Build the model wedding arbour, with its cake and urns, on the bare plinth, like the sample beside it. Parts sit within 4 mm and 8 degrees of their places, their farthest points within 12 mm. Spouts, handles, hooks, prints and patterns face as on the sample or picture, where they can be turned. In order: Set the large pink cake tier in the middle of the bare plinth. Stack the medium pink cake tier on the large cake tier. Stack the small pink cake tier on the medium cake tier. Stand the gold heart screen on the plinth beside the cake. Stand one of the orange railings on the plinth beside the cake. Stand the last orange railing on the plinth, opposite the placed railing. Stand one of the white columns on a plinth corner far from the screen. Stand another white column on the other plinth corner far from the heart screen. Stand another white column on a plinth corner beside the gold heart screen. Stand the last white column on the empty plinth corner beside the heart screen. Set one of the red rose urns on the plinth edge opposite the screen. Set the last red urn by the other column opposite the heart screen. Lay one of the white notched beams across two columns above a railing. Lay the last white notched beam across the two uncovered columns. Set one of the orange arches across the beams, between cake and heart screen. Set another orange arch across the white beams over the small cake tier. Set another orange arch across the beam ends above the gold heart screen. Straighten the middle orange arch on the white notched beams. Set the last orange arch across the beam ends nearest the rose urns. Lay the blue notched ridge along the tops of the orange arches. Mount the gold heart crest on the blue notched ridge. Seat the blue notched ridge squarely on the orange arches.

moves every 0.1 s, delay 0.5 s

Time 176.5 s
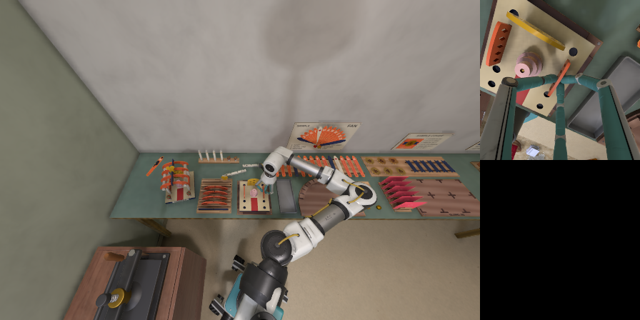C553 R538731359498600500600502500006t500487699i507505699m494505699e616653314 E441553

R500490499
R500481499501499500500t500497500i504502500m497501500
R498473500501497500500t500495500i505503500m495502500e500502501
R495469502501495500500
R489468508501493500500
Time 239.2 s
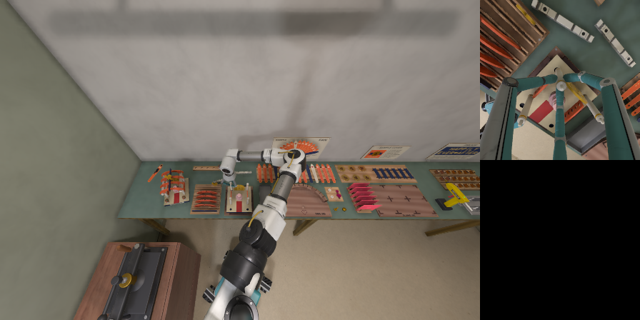C553 R484761386501599512596496526010t500489699i511506699m491505699e565657360 E441553

R500504499
R500504499
R501505499
R501507499
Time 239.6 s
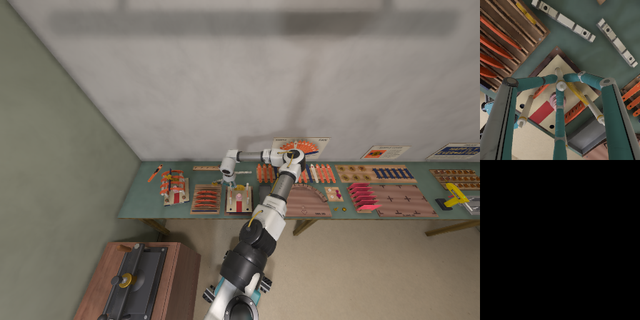C553 R483763385501599512596496526010t500489699i511506699m491505699e564657360 E441553

R502509499t500515495m518490493
R501499498
hold
R500498499
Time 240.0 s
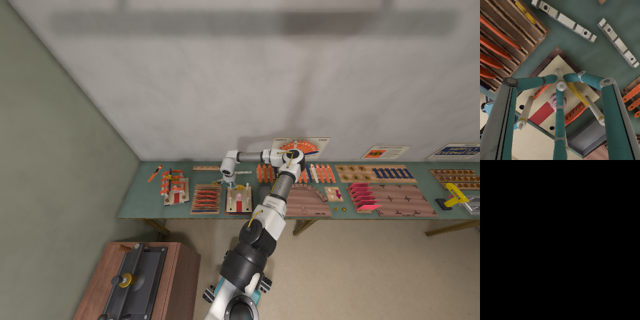C553 R483764386500599513596496526010t500489699i511506698m491505698e564658361 E441553

hold
hold
hold
R501495498
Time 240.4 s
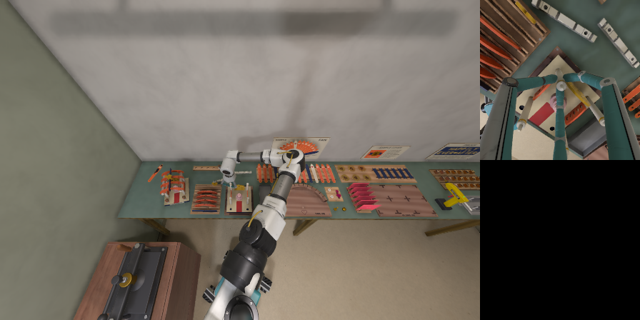C553 R483764386500599513596496526010t500489699i511506698m491505698e564658361 E441553

R501493497
R500492498
R499493498501500500500
hold
hold
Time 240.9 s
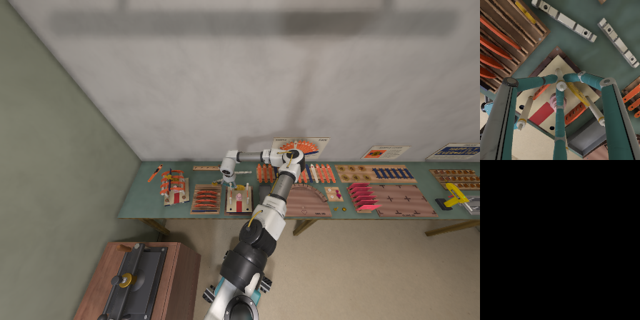C553 R483764385501599512596496526010t500489699i511506698m491505699e564658361 E441553

hold
hold
hold
hold
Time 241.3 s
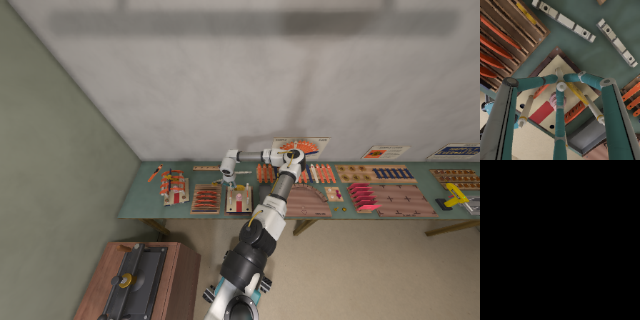C553 R483762385501599513596496526010t500489699i511506698m491506699e564657360 E441553

hold
Ri481487491m519489491
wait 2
R501499498
R501499497
R501500496
R501501497
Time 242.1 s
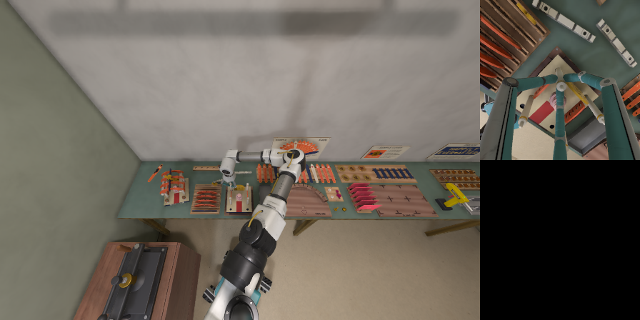C553 R483762385501599513596496526010t500489699i511506698m491505699e564657360 E441553

R501503498
R501504498
R500505498
R501505499
R501507500
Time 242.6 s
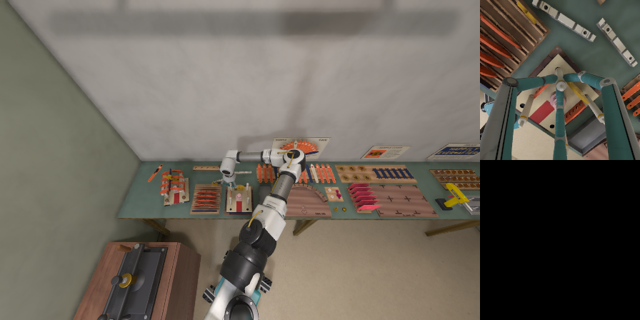C553 R483762385501599513596496526010t500489699i511506698m491505699e564657360 E441553

R502508501i480489492m517489493
R501499499500500500500
R502499498
hold
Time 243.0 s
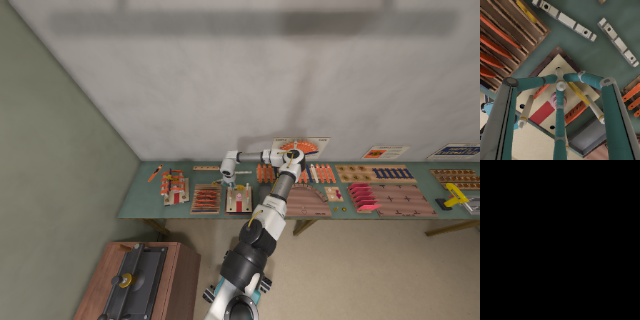C553 R483763385500599513596496526010t500489699i512506698m491505698e564658361 E441553

R501500498
hold
hold
R501498498
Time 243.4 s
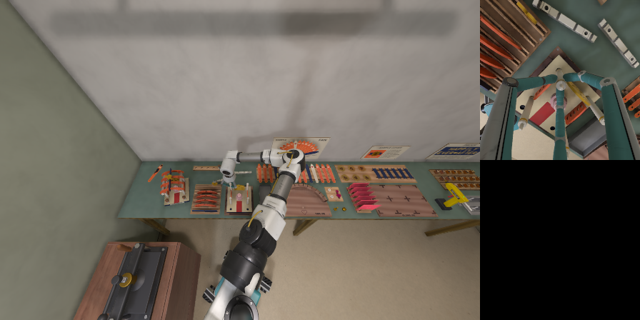C553 R483763386500599513596496526010t500489699i512506698m491505698e564658361 E441553

R500497498
hold
R499497498
hold
hold
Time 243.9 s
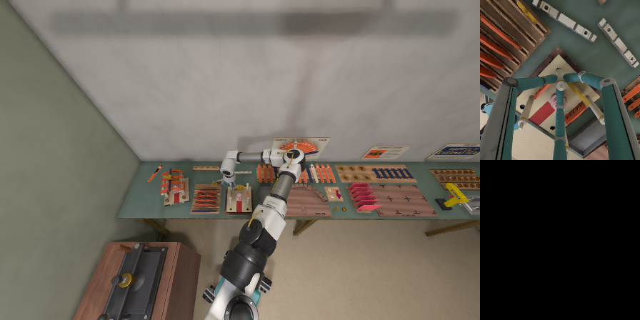C553 R483763385500599513596497526010t500489699i512506698m491505699e565657360 E441553

hold
hold
hold
hold
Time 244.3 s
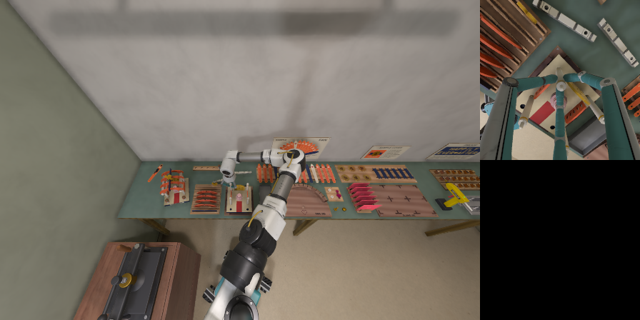C553 R483763385500599513596496526010t500489699i511506698m491505699e564657360 E441553

hold
R501498498
hold
R501500499
R501502499
R501504499
R501504499
R501504499
R501506499
R501507500
R500499499
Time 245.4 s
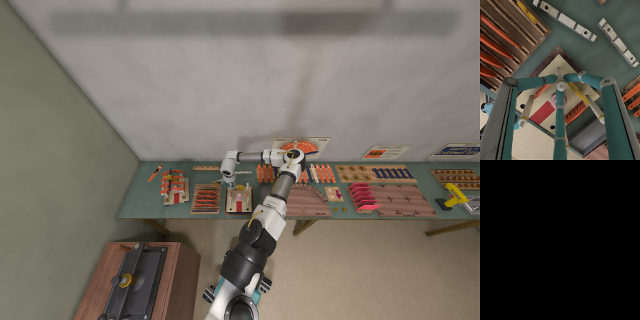C553 R483763385500599513596496526010t500489699i511506698m491505699e564657360 E441553

R500499498
hold
hold
hold
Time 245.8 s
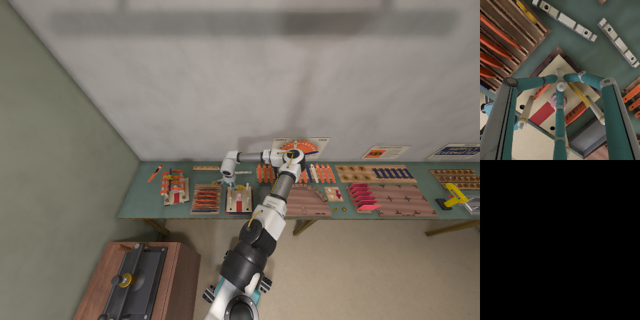C553 R483764385500599513596497526010t500489699i511506698m491505699e564657361 E441553

hold
R501498498
R501496498
hold
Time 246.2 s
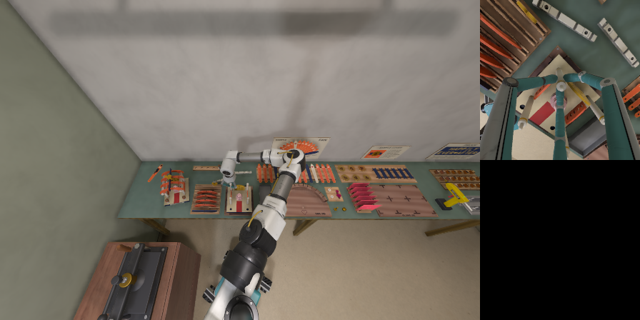C553 R483763385500599513596496526010t500489699i511506698m491505699e564657361 E441553

R500496498i482488492m519489492
hold
hold
hold
hold
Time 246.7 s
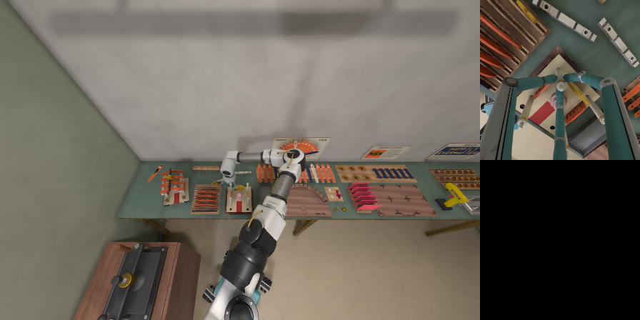C553 R484763384500599513596496526010t500489699i511506698m491505699e565657360 E441553

hold
R500496498
R500494498
hold
R500496498
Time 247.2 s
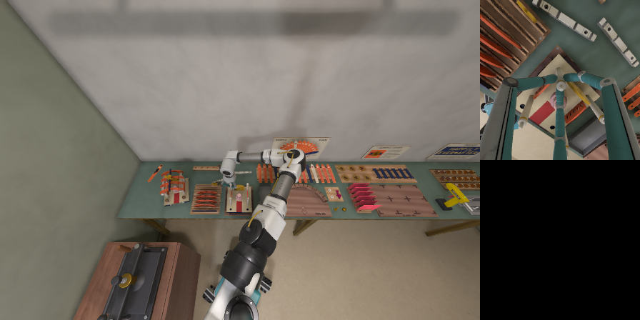C553 R483763384500599513596496526010t500489699i512506699m491505699e565657360 E441553

R500499498
R501503498
R501505498
R501505499
R501505500
R501505500
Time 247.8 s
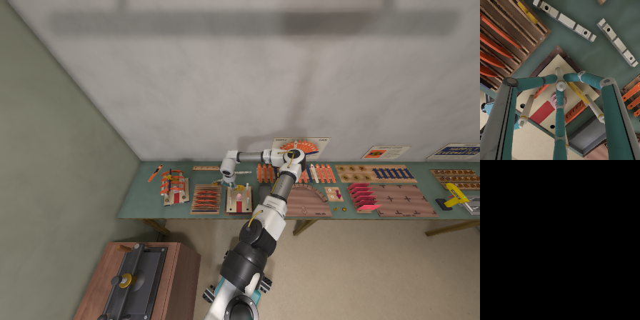C553 R483762384500599513596496526010t500489699i512506698m491505699e565657360 E441553

R501507501
R501509502
R500499499
hold
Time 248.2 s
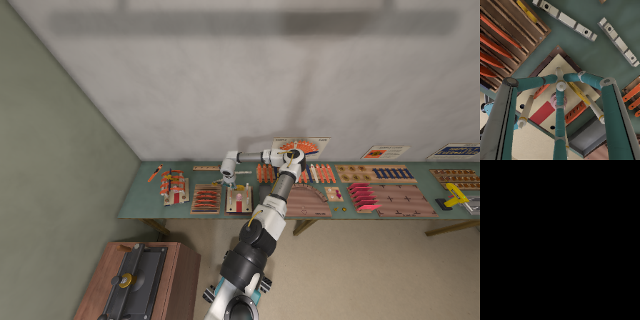C553 R483763384500599513596496526010t500489699i512506698m491505699e564657360 E441553

hold
R501500498
hold
R501500498
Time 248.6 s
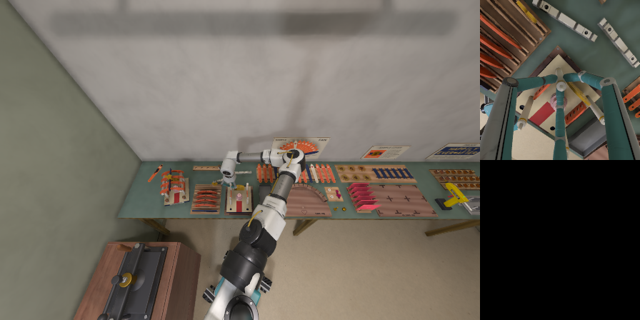C553 R483764386500599513596497526010t500489699i512506698m492505698e564657361 E441553

R501499497t501515494i481489492m517489492
R501496497
R501495497
hold
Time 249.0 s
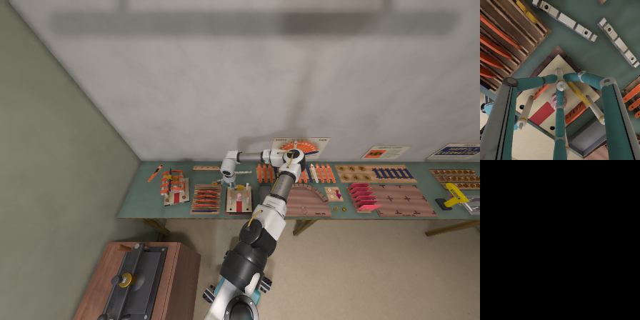C553 R483764385500599513596497526010t500489699i512506698m492505699e564657361 E441553

hold
hold
hold
hold
R500495498
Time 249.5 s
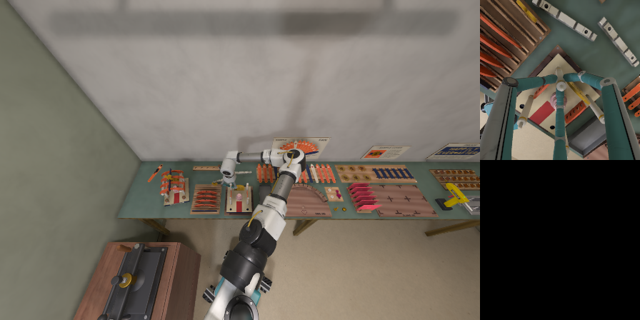C553 R484763384500599513596496526010t500489699i512506698m491505699e565657360 E441553

R500494498
hold
R500496498
R500499498
R500501498
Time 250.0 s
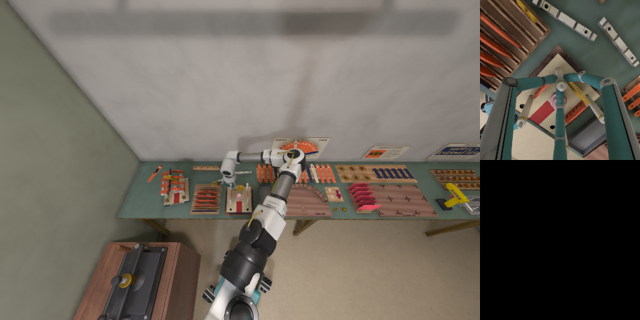C553 R484763384500599513596496526010t500489699i512506698m491505699e565657360 E441553

R500503498
R500503498
R500504499
R500505500
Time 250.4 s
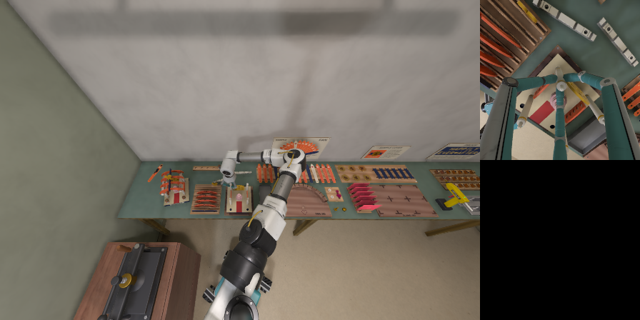C553 R483763384500599513596496526010t500489699i512506698m491505699e565657359 E441553

R500507501t501514495i480489492
R501508501t501514495
R501499499t501514495i481489492
R501499498t501514495m517489492
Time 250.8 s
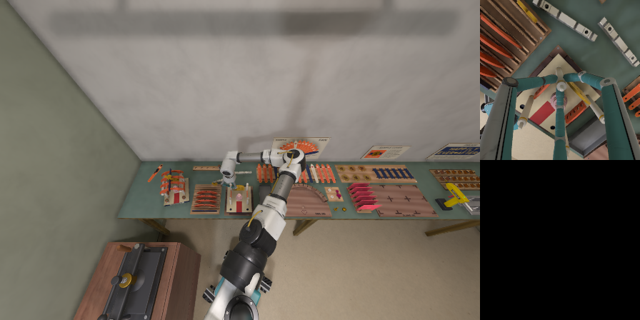C553 R483763384500599513596496526010t500489698i512506698m491505699e564657360 E441553

Rt501515495
Rt501515495i480489492
Rt501515495
R501500498t501515495
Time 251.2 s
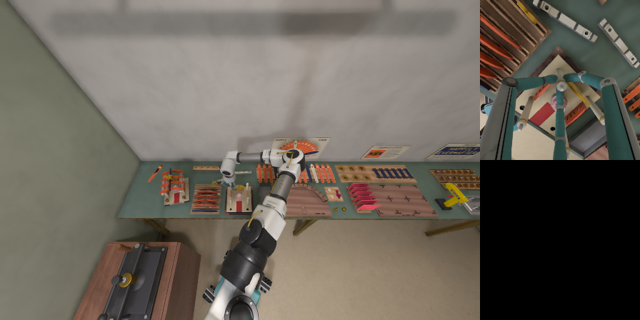C553 R483764386500599513596497526010t500489698i512506698m491505698e564658361 E441553

Rt501515495
R502498497t501515495
R502496497t501515495m516489493
Rt501515495
R500496498t501515494
Rt501515495m517489492
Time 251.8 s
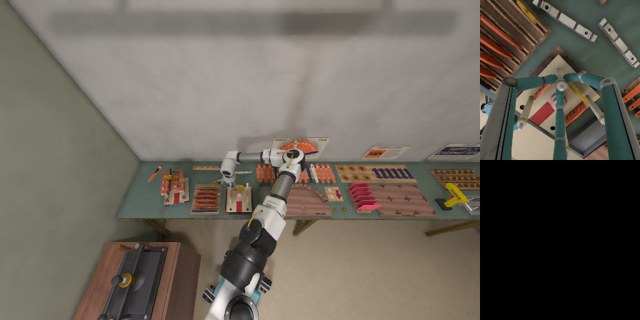C553 R483763385500599513596497526010t500489699i512506698m491505698e564657361 E441553

Rt501515495i481488492
Rt501515495m518490492
Rt501515494i481487491
hold
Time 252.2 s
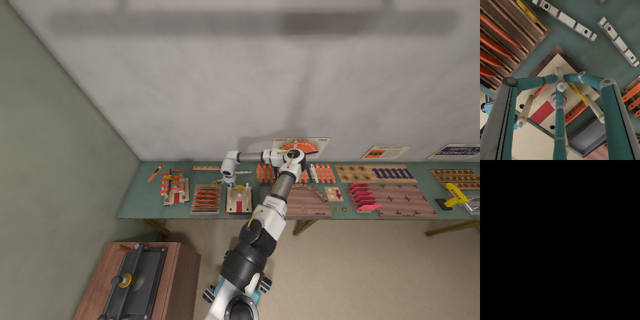C553 R484763384500599513596496526010t500489699i511507698m490505699e565657360 E441553

hold
hold
hold
R500495498
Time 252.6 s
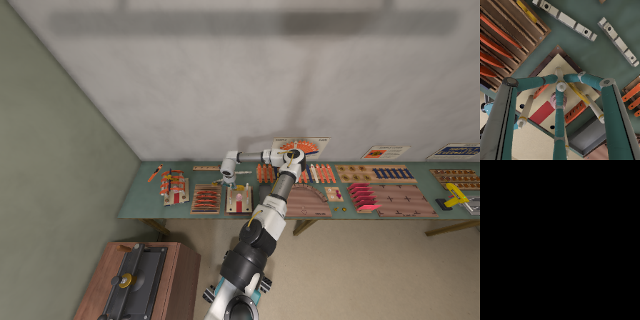C553 R483763384500599513596496526010t500489699i511507699m490505699e565657360 E441553

R501494498
R501495498
R501498498
R500501498
R500502498
R500502499
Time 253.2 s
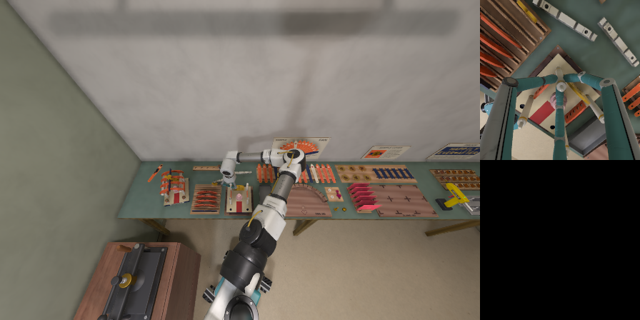C553 R483763384500599513596496526010t500489699i511507699m490505699e565657360 E441553

R500504499
R500505500t501514495i482486491m518491492
R500507501t501514495i483487492
R501508502
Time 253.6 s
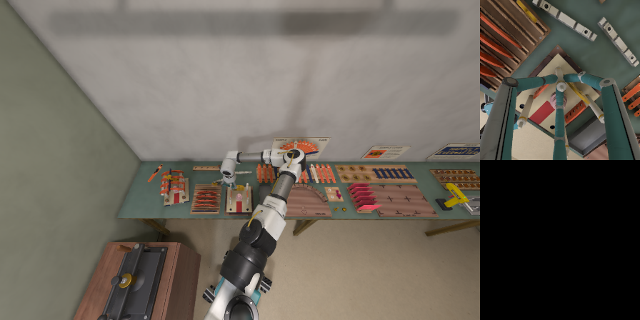C553 R483763384500599513596496526010t500489698i511507699m490505699e565657360 E441553

R500499499
R501499498
hold
hold
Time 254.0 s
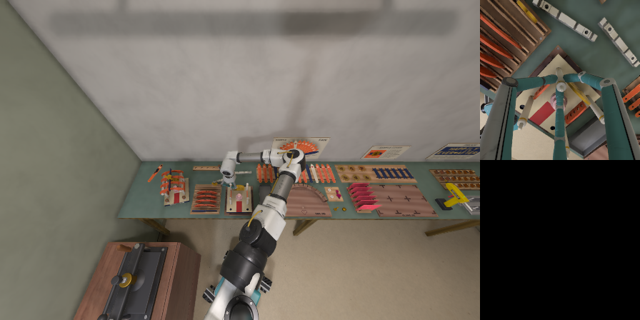C553 R483764385500599513596497526010t500489698i511506698m491505698e564657361 E441553

hold
hold
R502503497
R502505497t501524490i469480484m529484485
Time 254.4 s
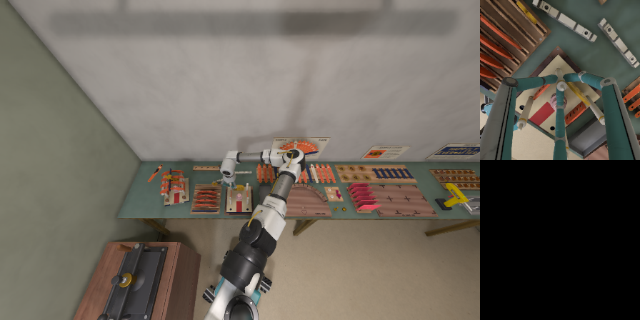C553 R483764385500599513596497526010t500489698i512506698m491505698e564657361 E441553

R502507498t501535483i456473473m541476474
R502508498499500499500t501536483i455472472m542476474
R502510499t501535483
R502511499t501534483i455472471m541475474
R502513500t500535483i455474473m542474473
R502515500
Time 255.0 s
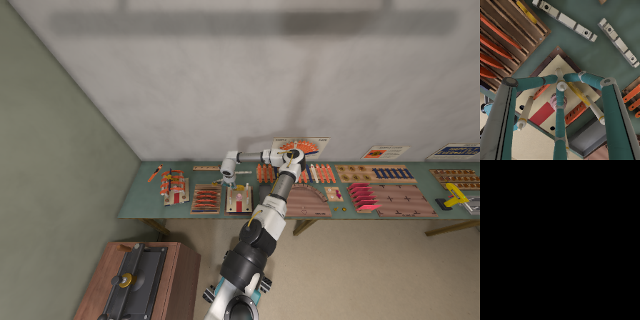C553 R483764385500599513596497526010t500489698i512506698m492505698e564657361 E441553

R502517500
R502517500
hold
R502513499
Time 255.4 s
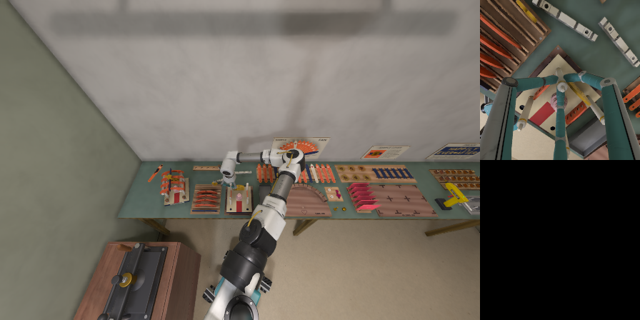C553 R483764386500599513596496526008t500491697i511507698m492506697e564658362 E441553

hold
hold
hold
R500506500
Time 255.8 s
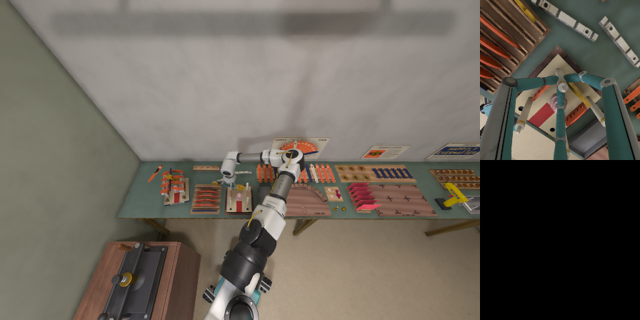C553 R483766386500599513596496526008t500491697i511507698m492506697e564658363 E441553

R499502500t500526489i465479482m533479482
R499501501t500509497i487493496m512493496
Rt500499500i500500501m500500501
Rt500499500i501500500m499500500
Rt500499500i501501500m499501500
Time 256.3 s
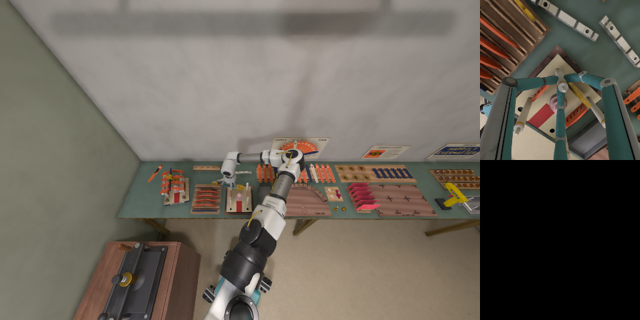C553 R484766387500599513596496526008t500491697i511507698m492506697e564658363 E441553

Rt500498500i502501499m499501499
Rt500495500i504502500m496502500
Rt500492501i505502500m493503500
Ri503501501m494502501
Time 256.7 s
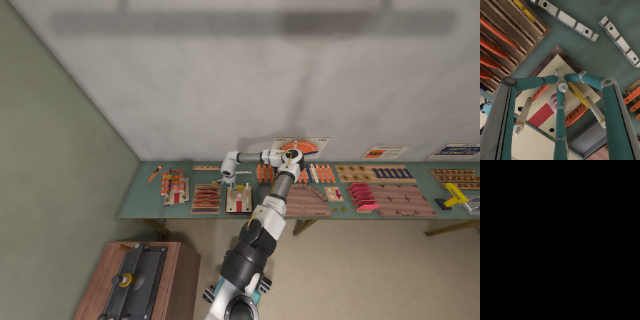C553 R484766386501599512596496526013t500489697i513508699m490507699e563658362 E441553

Rt500496502m496501501
hold
hold
Rt500499500
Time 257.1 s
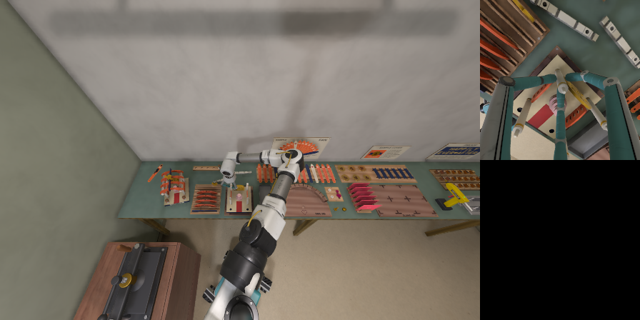C553 R484767385501599512596496526020t500485697i516510699m487509698e563658361 E441553

Ri501500500
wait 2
R501499499t500503500i498499500m502499500
R503499500t500505500i496498500m504497500
Rt500505500i496498500
Rt500505500i496498500m504497500
Rt500505500i496498500m504498500
Rt500505500i496498500m504498500
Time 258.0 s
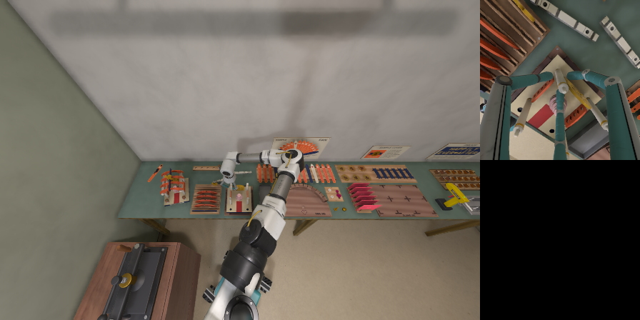C553 R483767385501599512596496526030t500479699i519511699m482511699e563658361 E441553

Rt500499500i496498500m504498500
Rt500499500i500499500m504498500
Rt500507497i493496497m506496497
Rt500514496i485492494m514492494
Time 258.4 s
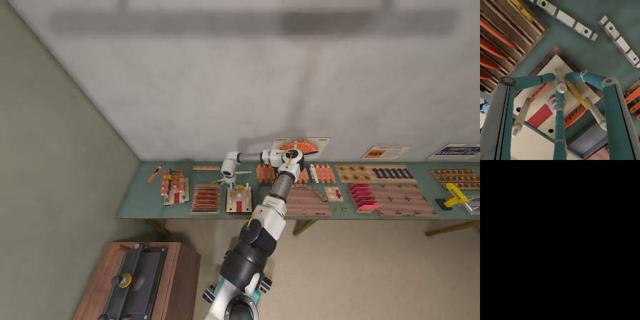C553 R484767386501599512596496526019t500484699i514508699m486508699e563658361 E441553

Ri485492494m514492494
Rt500512496
Ri486491494
hold
Ri485491494m514492494
hold
